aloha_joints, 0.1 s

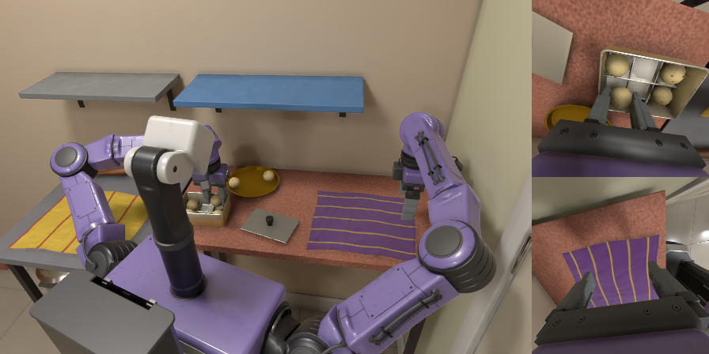R joints 145 41 43 79 -14 -115 -43, 537 -314 909, 0 0 -100, -97 -24 0, 94. L joints 140 55 63 121 81 109 -137, 410 201 848, 8 3 -100, -32 95 0, 37. Torso joints 486. Base. Camera -252 -359 1536, 70 40 -59, 46 -89 -6
[2.447, 0.961, 1.105, 2.108, 1.418, 1.904, -2.398, 0.39, 2.525, 0.714, 0.754, 1.380, -0.241, -2.006, -0.755, 1.00, 0.486, 0.000, 0.000, 0.000]

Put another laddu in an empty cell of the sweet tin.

[2.438, 0.963, 1.103, 2.119, 1.415, 1.889, -2.382, 0.36, 2.525, 0.714, 0.754, 1.381, -0.241, -2.006, -0.755, 1.00, 0.486, 0.000, 0.000, 0.000]
